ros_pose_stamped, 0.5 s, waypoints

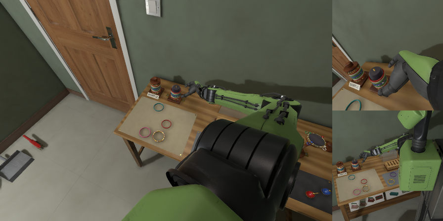R 442 -576 107, 66 31 -68, 42 -91 0, 51, tips 15 2 125, 15 92 125, 7 43 74, -10 40 65. Base. Head -46 54. Camera 101 -54 738, 41 -43 -80, -72 -69 0
pose: {position: {x: 0.4421, y: -0.5765, z: 0.1074}, orientation: {x: -0.894, y: -0.199, z: -0.391, w: 0.087}}
gripper: {position: 0.0509}
thumb: {thumb_x: 0.0153, thumb_y: 0.0018, thumb_z: 0.1247}
index: {index_x: 0.0151, index_y: 0.0920, index_z: 0.1254}
middle: {middle_x: 0.0066, middle_y: 0.0434, middle_z: 0.0740}
ring: {ring_x: -0.0105, ring_y: 0.0404, ring_z: 0.0655}
base: {forward: 0.0000, left: 0.0000, turn_left: 0.000}
head: {pan: -0.809, tilt: 0.934}

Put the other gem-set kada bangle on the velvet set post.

pose: {position: {x: 0.4057, y: -0.5300, z: 0.1020}, orientation: {x: -0.842, y: -0.361, z: -0.368, w: 0.157}}
thumb: {thumb_x: 0.0153, thumb_y: 0.0016, thumb_z: 0.1247}
middle: {middle_x: 0.0066, middle_y: 0.0434, middle_z: 0.0741}
ring: {ring_x: -0.0105, ring_y: 0.0404, ring_z: 0.0656}
head: {pan: -0.807, tilt: 0.934}
